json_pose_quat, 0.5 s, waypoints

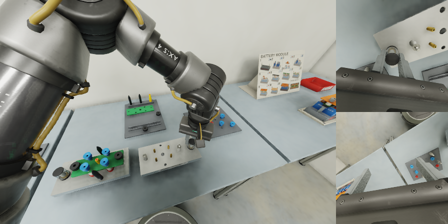R 341 -457 1211, 0 0 -100, 0 100 0, 110. L 388 -92 942, 0 0 -100, 33 94 0, 29. Base. Head 1 43. Camera 133 1 1352, 73 2 -68, 2 -100 0
{"right": {"position": [0.341, -0.457, 1.211], "rotation": [0.000, 0.000, -1.000, 0.000], "gripper": 0.110}, "left": {"position": [0.388, -0.092, 0.942], "rotation": [0.000, 0.167, 0.986, 0.002], "gripper": 0.029}, "base": [0.000, 0.000, 0.000], "head": [0.020, 0.751]}

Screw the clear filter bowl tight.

{"right": {"position": [0.340, -0.457, 1.212]}, "left": {"position": [0.388, -0.092, 0.943], "rotation": [-0.002, 0.067, 0.998, 0.001], "gripper": 0.044}, "head": [0.017, 0.750]}
